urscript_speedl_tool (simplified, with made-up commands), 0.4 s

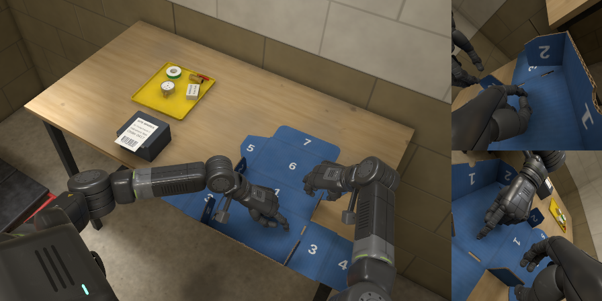R 250 916 619, 13 96 24, -87 0 50, 28, tips 15 25 124, 24 68 125, 6 68 125, -10 41 66, -21 39 60. L 104 1005 585, 8 100 3, -99 8 14, 0, tips 32 -78 94, 28 -110 121, 6 -40 64, -10 -37 59, -22 -37 55. Base. Camera 1870, 0 77 64, 100 0 0

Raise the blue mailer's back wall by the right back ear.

right: speedl(in_tool([0.001, 0.008, 0.018, 0.00, 0.00, 0.00]), a=5)
right: rq_move(181)
right: set_thumb([0.000, 0.000, 0.000])
right: set_index([0.000, 0.000, 0.000])
right: set_middle([0.000, 0.000, 0.000])
right: set_ring([0.000, 0.000, 0.000])
right: set_little([0.000, 0.000, 0.000])
left: speedl(in_tool([0.000, 0.005, 0.016, 0.01, 0.00, 0.01]), a=5)
left: rq_move(255)
left: set_thumb([0.000, 0.000, 0.000])
left: set_index([0.000, 0.000, 0.000])
left: set_middle([0.000, 0.000, 0.000])
left: set_ring([0.000, 0.000, 0.000])
left: set_little([0.000, 0.000, 0.000])
set_base([0.000, 0.000, 0.000])
